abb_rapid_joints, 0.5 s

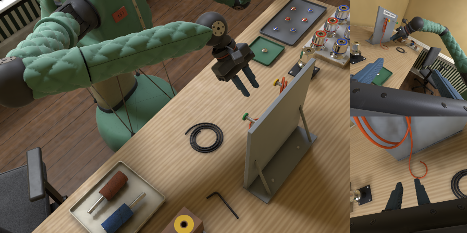R joints -51 133 62 115 -101 67 88, 802 -212 118, 59 -2 -81, -27 -95 -17, 27. L joints 40 36 -3 125 -71 72 -6, 623 185 198, 14 -98 -12, -97 -16 20, 110. Torso joints 448. Camera 1057 -813 878, -41 44 -80, 83 54 -13
T_ROB_R: MoveAbsJ [-51.2,132.9,61.9,114.6,-100.8,66.7,88.5], vmax, fine, tool0;
T_ROB_R: g_MoveTo 27.2;
T_ROB_L: MoveAbsJ [39.7,35.8,-2.8,125.3,-71.5,72.0,-6.4], vmax, fine, tool0;
T_ROB_L: g_MoveTo 110.0;
Set_torso [448.1];

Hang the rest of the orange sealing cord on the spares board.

T_ROB_R: MoveAbsJ [-53.9,133.1,57.2,113.6,-105.5,56.5,70.2], vmax, fine, tool0;
T_ROB_L: MoveAbsJ [39.8,35.8,-2.8,125.3,-71.4,72.0,-6.4], vmax, fine, tool0;
